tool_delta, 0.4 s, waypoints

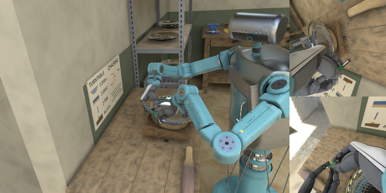R 8 575 992, 36 62 -70, -85 52 2, 3, tips 15 36 124, 24 53 125, 6 54 125. L 28 595 968, -88 47 8, -38 -58 -73, 11, tips 14 -31 124, 24 -56 126, 6 -57 125. Base. Camera 811, -3 44 90, 100 6 0

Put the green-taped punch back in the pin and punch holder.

R500500500500500500497t501511497i498494498m500495498 L500500500500500500536t501518500i500479499m501478500 B500500500
